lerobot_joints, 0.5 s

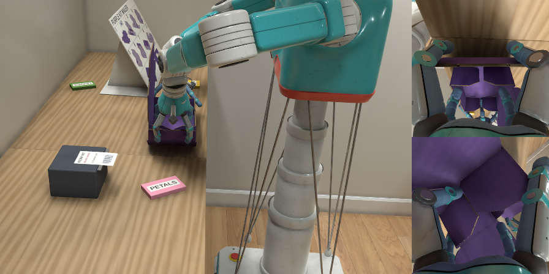R joints 51 42 -71 90 -72 41 118, 425 -52 842, -7 76 -64, -5 64 77, 75, tips 0 -41 120, 85 0 117, 0 48 123, -70 0 122. L joints 75 63 -93 115 -95 50 116, 396 202 878, 2 -27 -96, 65 74 -19, 95, tips 0 54 123, 54 0 123, 0 -54 123, -54 0 123. Torso joints 481. Base. Camera 282 1343 1433, 2 -89 -45, -100 -5 6
{"right_j1.pos": 51.1, "right_j2.pos": 42.1, "right_j3.pos": -70.5, "right_j4.pos": 90.3, "right_j5.pos": -71.9, "right_j6.pos": 41.4, "right_j7.pos": 118.2, "right_grip.pos": 60, "right_thumb_x.pos": 0.0, "right_thumb_y.pos": -41.0, "right_thumb_z.pos": 120.2, "right_index_x.pos": 85.3, "right_index_y.pos": 0.0, "right_index_z.pos": 117.4, "right_middle_x.pos": 0.0, "right_middle_y.pos": 47.5, "right_middle_z.pos": 123.0, "right_ring_x.pos": -69.7, "right_ring_y.pos": 0.0, "right_ring_z.pos": 122.4, "left_j1.pos": 74.9, "left_j2.pos": 63.2, "left_j3.pos": -93.3, "left_j4.pos": 115.2, "left_j5.pos": -95.0, "left_j6.pos": 50.4, "left_j7.pos": 116.3, "left_grip.pos": 75, "left_thumb_x.pos": 0.0, "left_thumb_y.pos": 54.3, "left_thumb_z.pos": 122.9, "left_index_x.pos": 54.2, "left_index_y.pos": 0.0, "left_index_z.pos": 122.9, "left_middle_x.pos": 0.0, "left_middle_y.pos": -54.0, "left_middle_z.pos": 123.1, "left_ring_x.pos": -53.8, "left_ring_y.pos": 0.0, "left_ring_z.pos": 122.8, "t1.pos": 480.7, "forward.pos": 0.0, "left.pos": 0.0, "turn_left.pos": 0.0}

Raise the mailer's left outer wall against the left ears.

{"right_j1.pos": 50.7, "right_j2.pos": 41.8, "right_j3.pos": -70.7, "right_j4.pos": 89.7, "right_j5.pos": -72.0, "right_j6.pos": 41.3, "right_j7.pos": 117.9, "right_grip.pos": 73, "right_thumb_x.pos": 0.0, "right_thumb_y.pos": -57.6, "right_thumb_z.pos": 120.9, "right_index_x.pos": 79.9, "right_index_y.pos": 0.0, "right_index_z.pos": 120.7, "right_middle_x.pos": 0.0, "right_middle_y.pos": 47.9, "right_middle_z.pos": 123.0, "right_ring_x.pos": -63.5, "right_ring_y.pos": 0.0, "right_ring_z.pos": 125.0, "left_j1.pos": 75.1, "left_j2.pos": 61.3, "left_j3.pos": -92.0, "left_j4.pos": 115.0, "left_j5.pos": -94.6, "left_j6.pos": 49.9, "left_j7.pos": 117.7, "left_grip.pos": 74, "left_thumb_x.pos": 0.0, "left_thumb_y.pos": 53.5, "left_thumb_z.pos": 123.0, "left_index_x.pos": 54.3, "left_index_y.pos": 0.0, "left_index_z.pos": 122.8, "left_middle_x.pos": 0.0, "left_middle_y.pos": -54.6, "left_middle_z.pos": 123.5, "left_ring_x.pos": -53.8, "left_ring_y.pos": 0.0, "left_ring_z.pos": 122.7, "t1.pos": 480.6, "forward.pos": 0.0, "left.pos": 0.0, "turn_left.pos": 0.0}
